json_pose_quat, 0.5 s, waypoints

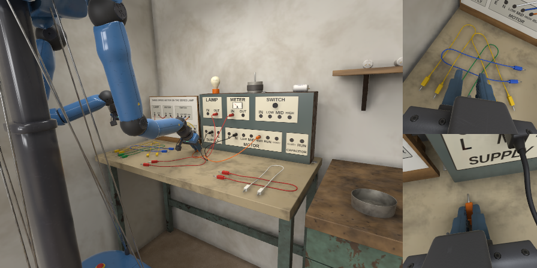R 595 -142 19, 67 2 -74, 4 -100 0, 12. L 389 174 170, 66 21 -72, 30 -95 0, 26. Base. Camera -368 -896 373, 78 59 -22, 59 -80 -5
{"right": {"position": [0.595, -0.142, 0.019], "rotation": [0.006, -0.933, -0.016, -0.360], "gripper": 0.012}, "left": {"position": [0.389, 0.174, 0.170], "rotation": [0.057, -0.917, -0.143, -0.369], "gripper": 0.026}, "base": [0.000, 0.000, 0.000]}

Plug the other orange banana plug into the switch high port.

{"right": {"position": [0.589, -0.144, 0.058], "gripper": 0.000}}
